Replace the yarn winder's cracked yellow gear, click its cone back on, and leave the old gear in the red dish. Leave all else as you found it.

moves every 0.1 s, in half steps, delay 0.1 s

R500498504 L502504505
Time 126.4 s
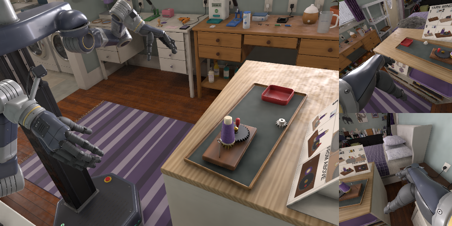C534 R440603369564573526545493411096t515488623i521606624m504606625r487607622l472604602e363637381 L481606505517591463406504466096t515512623i521394624m504394625r488393622l472396602e429607582

B503500500
R503502504 B512500501
B523501503
B534501504
B543501504
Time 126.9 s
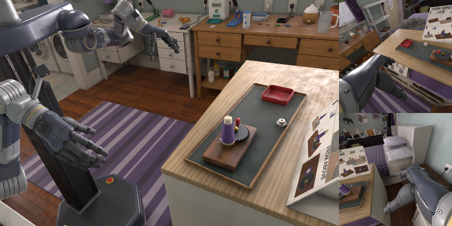C534 R447603365563573527545493411096t515488623i521606624m504606625r487607622l472604602e371637376 L488605502517591463406504466096t515512623i521394624m504394625r488393622l472396602e437607578

B550501505
B553502505
B554502505
R499500506 B552501505
B548501505
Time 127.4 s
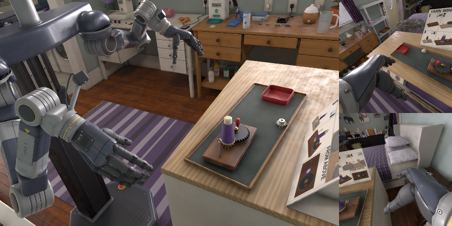C534 R474603351562573528547493412096t515488623i521606624m504606625r487607622l472604602e397637361 L512606488517592464407503464096t515512623i521394624m504394625r488393622l472396602e459607564

B541501504
B532501503
B521500503
B510500501
hold
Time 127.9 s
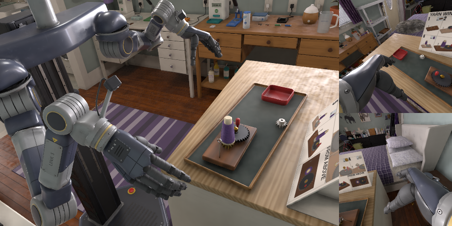C534 R489603344562573529548494413096t515488623i521606624m504606625r487607622l472604602e411637353 L525606482518592464407503463096t515512623i521394624m504394625r488393622l472396602e470607557

hold
hold
hold
hold
hold
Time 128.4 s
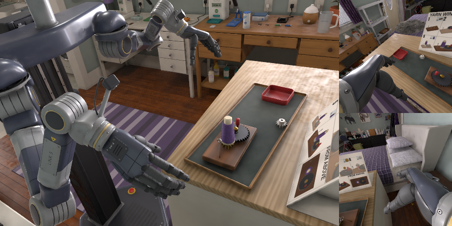C534 R488603344562573529548493412096t515488623i521606624m504606625r487607622l472604602e411637353 L525606482518592464407503463096t515512623i521394624m504394625r488393622l472396602e471607557

hold
hold
hold
R500500504500500500500
Li499500500m500504500
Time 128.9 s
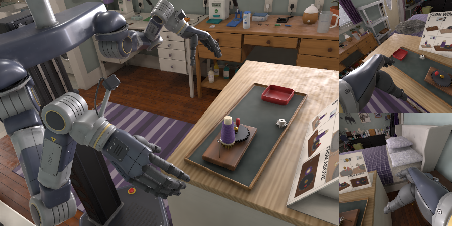C534 R488603344562573529548493412096t515488623i521606624m504606625r487607622l472604602e411637353 L525606482518592464407503463096t515512623i521394624m504394625r488393622l472396602e471607557

L502504505i498500500m500524497r500516501l500505502
Li496500500m501550480r500544493l502529507
Li495500500m502555456r502562465l506558491
Lm502534457r503548448l507558463
Lm501512474r502519457l505532455
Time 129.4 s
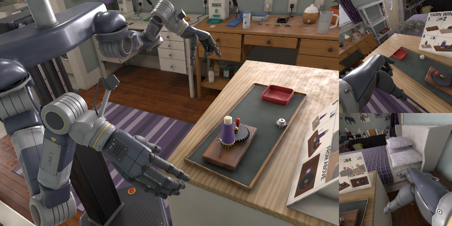C534 R488603344563573529548493412096t515488623i521606624m504606625r487607622l472604602e411637353 L525606482518592464407503463072t515512623i516395624m506454586r489457589l478454593e470607557

Lm500503492r501503481l501507467
Lm500501495l500500489
Lr500500498l501500498
Lr500499497l500500498
Ri501500500m501500500r500484501l500495502 Lr500499497l500500498
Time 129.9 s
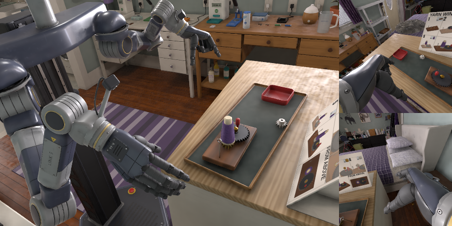C534 R488603344562573529548493412096t515488623i521606624m504606625r487607622l472604602e411637353 L525606482518592464407503463071t515512623i515396624m506456575r490459569l479461562e470607557

Ri502500500r500456492l502471507 Lr500500498
Ri502500500m502500500r502438465l506442491 Ll500500499
Rr503453448l507442463
Rr502479458l505468455
Rl501493470
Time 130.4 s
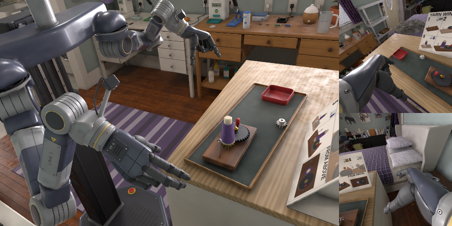C534 R488603344562573529548493412096t515488623i523606624m506606625r490540574l479538573e411637353 L525606482518592464407503463071t515512623i515396624m506456575r490459567l478461560e470607557

Rl500500490
Rt500502501i501496501m500498500r500501496l500500494 Lt500498501i500502501
R507504516499498502500t500511501i500486501m500489500 L500512496500502500500t500489501i500511501
R517508530499496502500t500511501i500486501m500488500 L499522481497504501500t500488501i500512501
R532512550498494503500t500513501i500489500m500488500r500500499 L496534461497508501500t500487501i500512500
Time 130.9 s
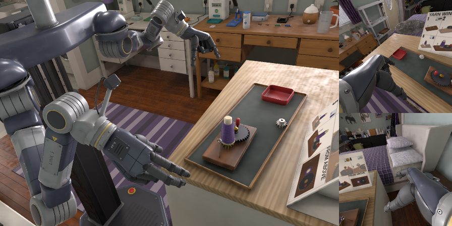C534 R489604347562573529549493413083t515497624i523593626m506597625r490541567l478539560e412637354 L524607480518591463407503464059t515505624i515407626m506456575r490459567l478461560e471608556

R543516563496490507500t500512500i500490500m500488500 L494546446497512501500i500510500
R549520576498488508500t500511500i500496500m500489500 L492554436496514503500i500511500e582482464
R553522582498488508500t500504500i500496500m500495500 L491556431496516503500t500497498i500511500e587484455
R554522583496486507500t500502500i500499500 L489558430496516503500t500492499i500511500e590490445
R554522583496486507500t500513499i500493499m500494499r500500498l501500499 L488558427495516502500t500490500i500505500e591496439
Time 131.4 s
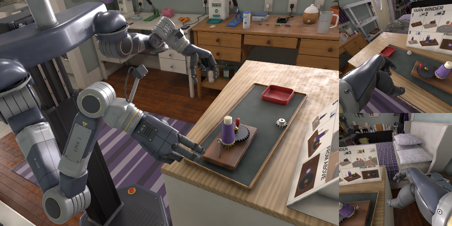C534 R502609366554578533559494419061t515508625i523585626m506585625r490540566l478539559e421635358 L521620461511590459403502477038t515493624i515423626m506456575r490459567l478461560e480612550

R553522585498486508500t499500500i501500500m500499500r501500500l501500500 L488558427496516500500t500489500i500504500e591500432
R553522585498486508500t500513499i500493500m500492499r500500499l501500499 L490558428496514500500t500499500i500504499r500500499e590504425
R554522583496488507500t500495500i500502500m500501500r500500501l500500501 L490558428495514502500t500487498i501517496m500500498r500500498l500499499
R554522583496488507500i500501500 L490556428496516503500t500496500i499500500m500500499r500500499l501500500
R553520585496486507500e520488509 L492554432497516501500t500496500m500500501
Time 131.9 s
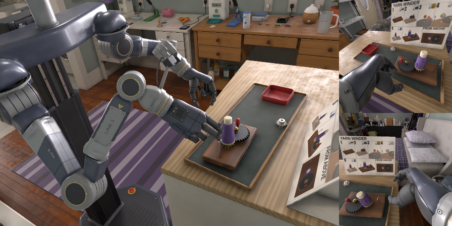C534 R516615388543582537568496427053t515514624i524582625m506581625r490540566l479539559e433631365 L518635439505589454400500490018t515479624i516435624m506456573r490459565l479461559e490617540

R553522585498486508500e520486509 L493550439496514500500m500500501r500500501l500500501
R550520578498488508500 L492540452497510501500i500497500
R545518571497490505500 L496528470497506501500
R536516559498492503500 L498516487e540500445
R525512541498494503500 L500508500500502500500
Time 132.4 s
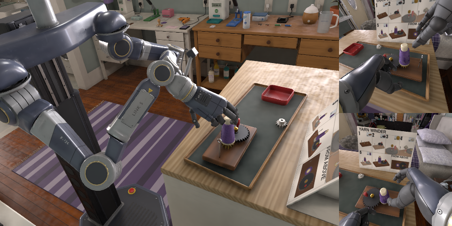C534 R529620407534586539576500435056t515511624i524582625m506582625r490540566l479539560e444625373 L516643426501587451400500498023t515480624i515427625m506456574r490459566l478461560e495621532

R514506524499496502500
hold
hold
hold
hold
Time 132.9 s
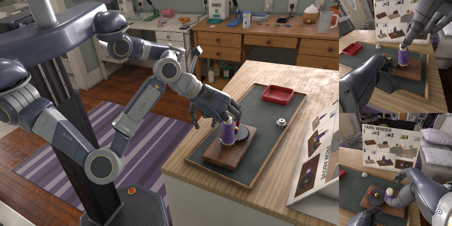C534 R530620410533586539577500436056t515511624i524582625m506582625r490540566l479539560e445624374 L516643426501587452400500499023t515480624i515427625m506456574r490459566l478461560e495620532

hold
hold
R503502504 L503506506
R503504506 L504506509
L504506509
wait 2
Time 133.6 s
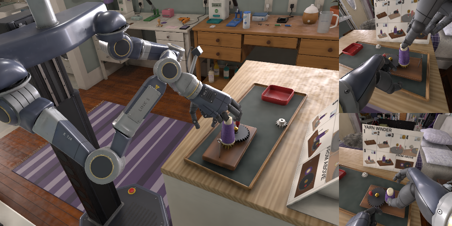C534 R530620410533586539577500436056t515511624i524582625m506582625r490540566l479539560e445624374 L516643427501587451400500499023t515480624i515427625m506456574r490459566l478461560e494620532

R503514504t500504500i500496500m500497500 L505516496
R504530505500498500500t501510500m500496500r500500499l500500499 L506528485
R506542506t500503500i500497500m500497500r499500500l501500500 L508540477
R508548507t500511499i499494500m500495500r500500499l500500499 L511546476500498500500
R507548508t499498500i500499500m500500501r500500501l500500501 L509542484
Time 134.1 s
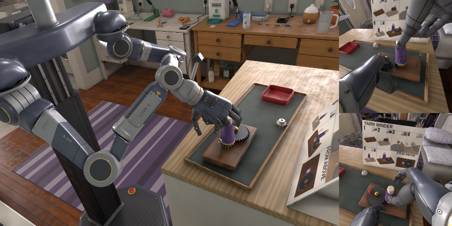C534 R531628411532586540578500437045t515518624i524578626m506578625r490540566l479539559e442628375 L517651421501588452400500498023t515480624i515427625m506456574r490459566l478461560e495624528

R506542510i500501500m500501500 L505532496e523510455
R506532510 L501524503e521506463
R506524510t500497500 L502520505e520508461
R503514506r500500499 L502514505e521508463
R503508504 Le521506462
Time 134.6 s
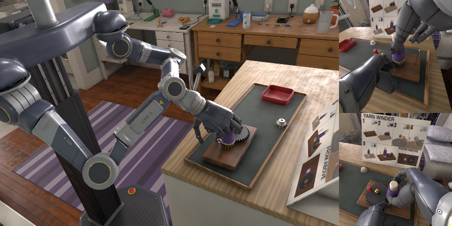C534 R532636413532586539578500437049t515515624i524579626m506579625r490540567l478539560e440631376 L518655420502587451400501498023t515480624i516427625m506456574r490459566l478461560e495625527

hold
hold
Li499499501
hold
Li498498501
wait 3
L502514505500500504500
R503504502
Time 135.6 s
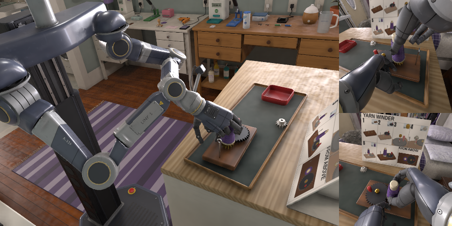C534 R532636412532586539578500437049t515515624i524579626m506579625r490540566l478539560e440631376 L518655420502587451400502498023t515480624i515428625m506457574r490459566l478461560e495625527

Li498497500
L500514504
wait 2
Rt500505500i500495500m500496500
hold
Rt500505500i500495500m500496500 Li499497501
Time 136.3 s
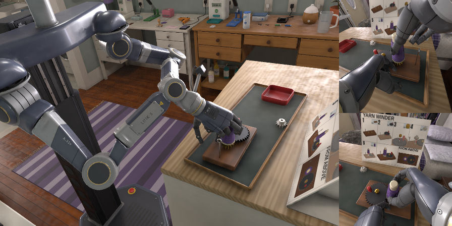C534 R532636412532586539578500437045t515517624i524576626m506577625r490540566l478539560e440631376 L518655420502587451400501498023t515480624i515427625m506457574r490459566l478461560e495625527

Rt500504500i500494500m500496500
Rt500504500i500494500m500496500
Rt500504500i500494500m500496500
Rt500504500i500497500m500496500
Rt500499500i500499500m500496501
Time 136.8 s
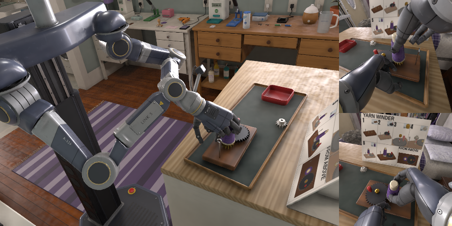C534 R532636412532586539578500437033t515522625i524569626m506570625r490540566l478539560e440631376 L518655420502587451400501498023t515480624i515427626m506457574r490459566l478461560e495625527

Rm500499501
Rt502518495i499489497m500493497r500500499l501500498
Rt503535488i498482494m500486494r500500497l501500497 Li498496500
Rt503534488i498481494m500485494
Rt503534488r500500497l501500497
Rt504537485i497479493m499483493r500500497
Rt504541482i496477492m499481492l501501497
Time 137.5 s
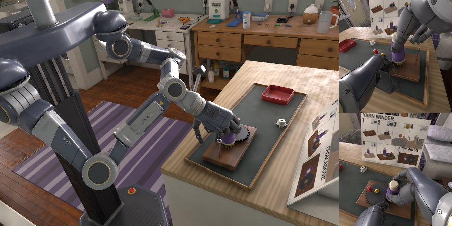C534 R532636412532586539578500437029t515524624i525567625m506568625r490540562l479539556e440631376 L518655420502587451400501498023t515480624i515427625m506457574r490459566l478461560e495625527

Rt505544480i495475491m499479491r500500497
R505498503l500500498
R503492502r500501497l500500498
R503486502t506544479m500480491
R503480504e488500473
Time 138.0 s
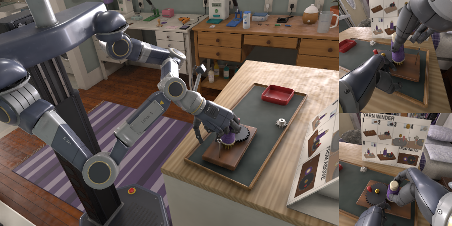C534 R533635412532586539578500437029t514524624i522567626m506568625r490540558l479540553e441630376 L518655420502587451400501498023t515480624i515427625m506457574r490459566l478461560e495625527

R501476503i498475490r499501498l500501499
R503462502
R503456504
R503458504r500502499l500501499
R503472504 Li499496501
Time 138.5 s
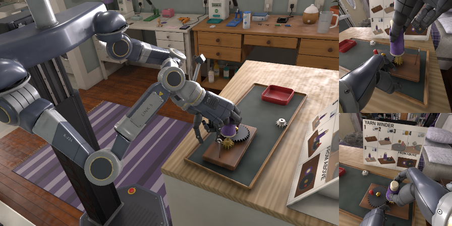C534 R532625412532586539578500437028t514524624i523567625m507568625r490541556l478541552e445625375 L518655420502587451400501498023t515480624i515427625m506457574r490459566l478461560e495625527

R503488504
hold
hold
hold
hold
R501488503 L502496505
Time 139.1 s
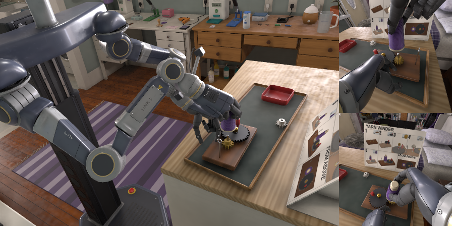C534 R532622412532586539578500437028t514524624i523567625m507568625r490543556l478541551e446624376 L518655420502587451400501498023t515480624i515427626m506457574r490459566l478461560e495625527

R495472502 L504474505
R475464484 L511448501499494502500i500500499e550482439
R453466465 L514436499500488500500i501503499e560474421
R438480447 L525450491502478501500e561480403
R433496435 L537472487502468501500i500502500e557484390
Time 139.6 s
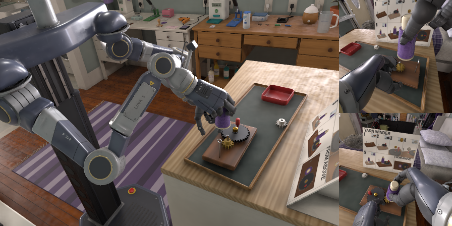C534 R523614405533586539577499437028t514524624i523567625m507568625r490543556l478541551e443624370 L521642419506587452401500488024t515480624i515426625m506457574r490459566l478461560e501622520

R431504431 L544490483502464501500e552486387
R431504434e421540444 L544500483502464501500e543486391
R434502438e423536450 L539516487500468500500e530492402
R440502443e426534461 L530528492501474498500
R454502458e438528472 L517538498501484498500
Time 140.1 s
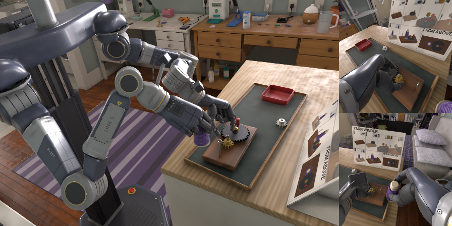C534 R505614386533586540577499437028t514524624i523567625m507568625r490543556l478541551e429631361 L532643414519588457409500459024t515480624i515426625m506457574r490459566l478461560e507622505

R471502474e450522479 L508540502500494500500
R487502490e463516484 L504538505
L503534506
L502520505
hold
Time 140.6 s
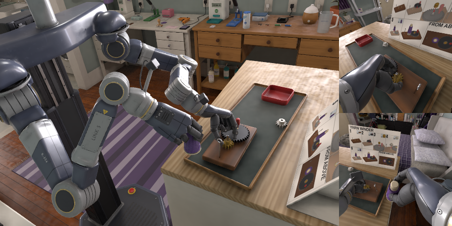C534 R501614383533586539578500437028t514524624i523567625m507568625r490543556l478541551e426633359 L533651413520588457410500456024t515480624i515426625m506457574r490459566l478461560e505625505

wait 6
R500502504
hold
hold
hold
Lt500496500i500505500
hold
Lt500496500i500505500
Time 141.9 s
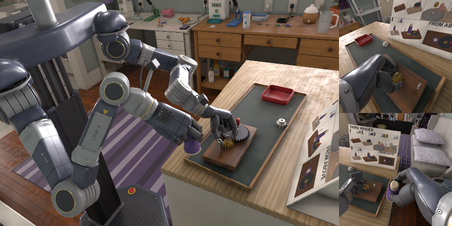C534 R501615383532586539578500437028t514524624i523567625m507568625r490543556l478541551e426633359 L533651413520588457410500457021t515478624i515429625m506457574r490459566l478461560e505625505

Lt500496500i500505500
Lt500496500i500505500
Lt500496500i500505500
Lt499496500i500505500
Lt499496500i500505500
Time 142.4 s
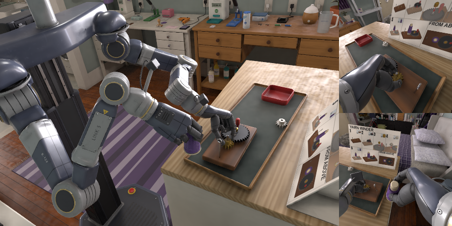C534 R501615383532586539578500437028t514524624i523567625m507568625r490543556l478541551e426633359 L533651413520588457410500457012t515473624i515436626m506457574r490459566l478461560e505625505

Lt500496500i501506500
Lt501496499i501505498r500500499l501500499
Lt501488497i502512496m500500497r500500497l501500497
Lt502481494i503518493
L503494504t502480493i503519493m500500497r500500497l501500497
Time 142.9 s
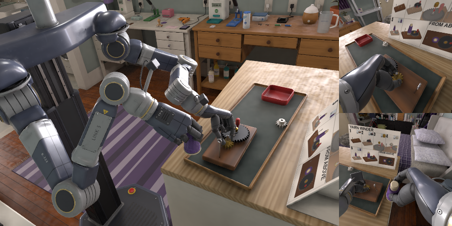C534 R501615383532586539578500437028t514524624i523567625m507568625r490543556l478541551e426633359 L533651413520588457410500457008t515471624i516439625m506456573r490459564l479461558e505625505

L502478505t502480493i503520492m500500497r500500497l501500497
L500462504t501483495i502517494m500500497r500500497
L500452504t501490498i502511497m500500497r500500497l500500498
R500500504 L502446505t500492498i501509498m500500497r500500497l500500498e529462448
L505444507m500500497l500500498e531458449
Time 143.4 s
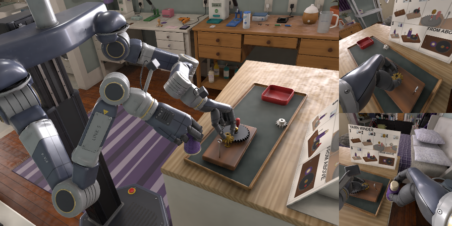C534 R501615383532586539578500437028t514524624i523567625m507568625r490543556l478541551e426633359 L533642413520588457410500457008t515470624i516439626m506456568r490460560l479461554e508620503

L514448519m500500497r500499497l500499498e525462459
L531456538500498500500m500500497e518468480
L549470560498496499500e509476508
L563494576498496499500m500499498r499499499l500499499e498488529
L572508584498496499500e491496536
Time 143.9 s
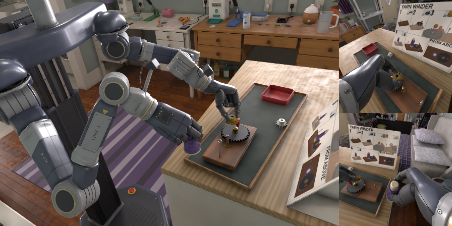C534 R501614383532586540578500437028t514524624i523567625m507568625r490543556l478541551e426633359 L541630422522588457411500455008t515470624i515439626m507456564r490459557l479460552e508616512

L575514588498496499500e488494537
Rt506544479i498476491m498480492 L573514587498496499500r500498499l500499499
L572512584498496499500
L572512584498496499500e493492521
L573512587498494499500e496486519
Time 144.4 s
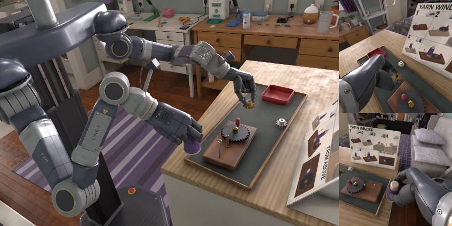C534 R501614383532586539578500437028t514525624i523567626m505568625r490543556l478541551e426633359 L561632444524587456412500452009t515470624i515439626m507455563r490457556l478458550e499619528

Ri498476491m500481492 L573512587t501489497i502512496e497488514
L572512584499496497500t501487496i502514495e500488509
L572512584499496497500t501489497i502512496e503486506
Ri495479492m499480492 L571510586498494499500t502486496i502513496e507484504
L571512586t502484495i503514495e508484502
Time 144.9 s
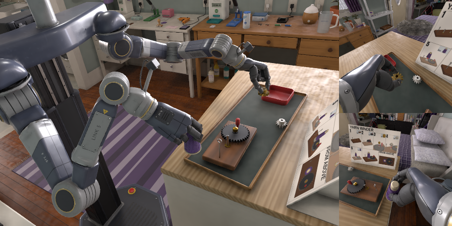C534 R501614383532586539578500437027t514525624i527566625m506569625r490543556l478541551e426633359 L581635467527586457415500448008t515471624i515439625m507455563r490457556l478458550e494617535

L572512584498496499500t502482495i503516494e512482500
L567522577498496499500t502481494i503519493e512486495
Rt507543479i496477491 L558540564498496499500t502480493i502519492e509498491
L539552545e506506490
L520552522e501512489
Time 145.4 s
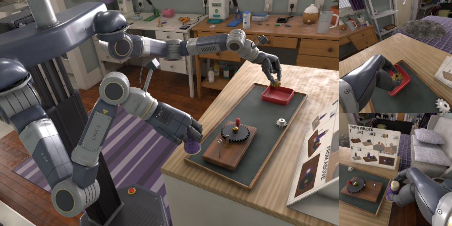C534 R501615383532586539578500437027t514525624i526567625m505569625r490543556l478541551e426633359 L598641487529585456417500445007t515470624i515440625m507455563r490457556l478458550e495617535

L506538506e500510491
Lt501487496i502514495
L501506503501498498500t501492498i501509497m500500499
hold
hold
